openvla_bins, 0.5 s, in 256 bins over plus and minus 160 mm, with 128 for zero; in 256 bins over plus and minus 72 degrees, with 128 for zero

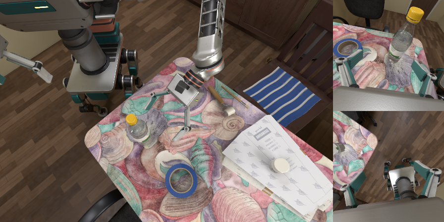R -425 -92 538, 9 42 90, -100 1 9, 144. L -24 46 617, -57 75 34, -65 -66 37, 144. Camera 686, -9 -42 -90

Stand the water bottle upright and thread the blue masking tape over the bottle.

128 128 128 128 128 128 255 186 193 102 126 120 109 255
